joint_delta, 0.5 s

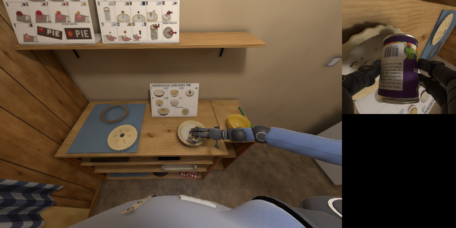R joints 40 75 -76 129 -18 -8 30, 561 -190 132, 38 71 -60, -15 68 71, 59, tips 0 -41 176, 15 40 178, -15 41 178. Torso joints 863. Base. Head 0 49. Camera 133 -9 836, 66 0 -75, 0 -100 -1

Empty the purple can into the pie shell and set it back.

R497500504475499569544485t500521494i500483497m500483496 B500500500 E500500
